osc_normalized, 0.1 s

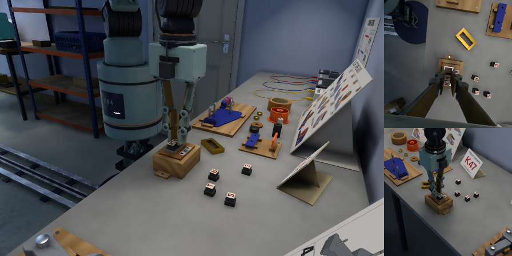R 392 477 913, 0 0 -100, 1 100 0, 17. Camera 934 782 1217, -82 -39 -41, -45 89 4

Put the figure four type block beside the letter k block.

[0.001, 0.001, -0.002, 0.000, 0.000, 0.000, 0.65]
